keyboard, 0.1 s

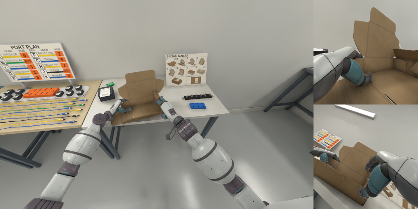R 20 528 490, -37 63 68, -30 -78 55, 73, tips 21 12 153, 30 104 155, 6 106 155. L -213 615 591, 72 56 41, 9 51 -86, 26, tips 32 -44 150, 30 -93 154, 6 -88 154. Base. Head -7 45. Camera 1483, 0 71 71, 100 0 0

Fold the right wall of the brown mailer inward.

R> d4 i1 q4 z3 thumb 0 -2 0 index 0 2 0 middle 0 2 -1 L> z15
